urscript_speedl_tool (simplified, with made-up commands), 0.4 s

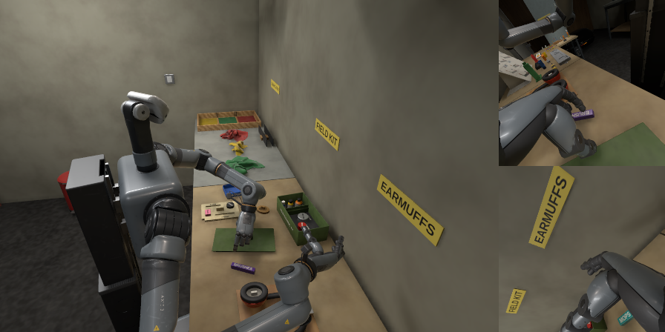R 219 602 643, 10 -4 99, 93 36 -8, 96, tips 17 -13 122, 29 106 123, 6 107 125, -18 107 121. L -56 823 845, -22 98 4, 0 -4 100, 37, tips 17 -10 124, 27 -83 125, 6 -44 75, -13 -40 67. Base. Camera 1709, -1 48 88, 100 1 0

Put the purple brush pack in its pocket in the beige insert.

right: speedl(in_tool([0.000, 0.000, 0.000, 0.00, 0.00, 0.00]), a=5)
right: rq_move(0)
right: set_thumb([0.000, 0.000, 0.000])
right: set_index([0.000, 0.000, 0.000])
right: set_middle([0.000, 0.000, 0.000])
right: set_ring([0.000, 0.000, 0.000])
left: speedl(in_tool([-0.092, -0.150, 0.024, -0.10, 0.26, 0.15]), a=5)
left: rq_move(155)
left: set_thumb([0.000, 0.000, 0.000])
left: set_index([0.000, 0.000, 0.000])
left: set_middle([0.000, 0.000, 0.000])
left: set_ring([0.000, 0.000, 0.000])
set_base([0.000, 0.000, 0.000])
